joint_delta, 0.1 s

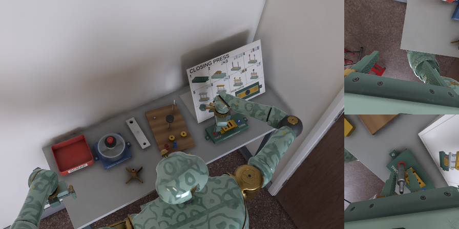R joints 97 70 -96 110 -124 99 122, 452 -363 90, 0 0 -100, 93 -37 0, 29. L joints 19 131 -14 130 143 -75 44, 335 399 231, 0 0 -100, 0 -100 0, 110. Torso joints 272. Base. Camera -220 235 1559, 47 -25 -85, -42 -91 3

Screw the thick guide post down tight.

R554497439500522478236500 L503501500500503498499500 T499 B500500500
